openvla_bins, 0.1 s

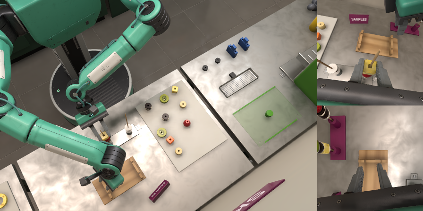R -199 290 985, -27 57 77, -69 -68 26, 30. L -213 117 1026, 38 82 43, -84 50 -22, 27. Base. Camera 1936, 2 -39 -92

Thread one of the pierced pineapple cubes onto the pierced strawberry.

128 128 128 128 128 128 69 128 128 128 128 128 128 58 128 128 128
